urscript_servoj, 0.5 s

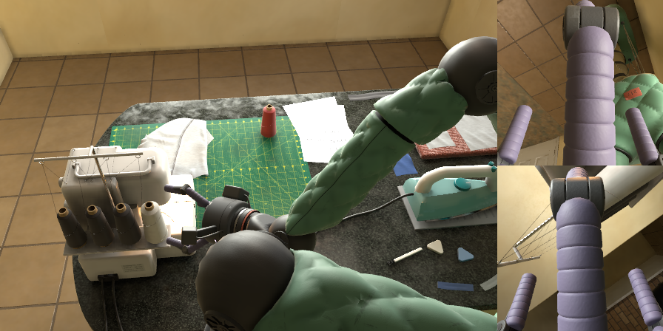R joints 8 19 24 101 39 -53 51, 671 -385 297, 78 -55 -32, -27 17 -95, 102. L joints -29 42 -6 68 -18 86 31, 571 -20 427, 0 0 -100, 0 -100 0, 102. Torso joints 356. Camera 586 143 971, -6 -68 -73, -100 9 0
servoj([0.1380, 0.3314, 0.4135, 1.7573, 0.6854, -0.9307, 0.8816]) # right
rq_move(0) # right
servoj([-0.5000, 0.7377, -0.1084, 1.1897, -0.3075, 1.4991, 0.5493]) # left
rq_move(0) # left
set_torso([0.356])

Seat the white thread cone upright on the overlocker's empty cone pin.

servoj([0.1329, 0.3204, 0.4149, 1.7685, 0.6927, -0.9349, 0.8782]) # right
